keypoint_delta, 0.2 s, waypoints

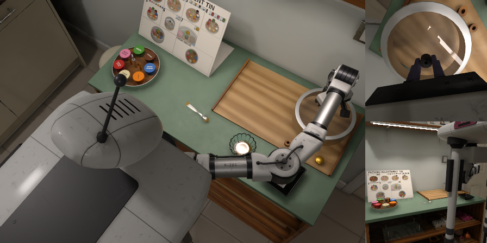R 429 1203 616, 0 100 -1, -94 0 -35, 27. Base. Camera 1312, -8 89 44, 100 9 0

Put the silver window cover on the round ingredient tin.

R478450506488500497512500502 B500500500
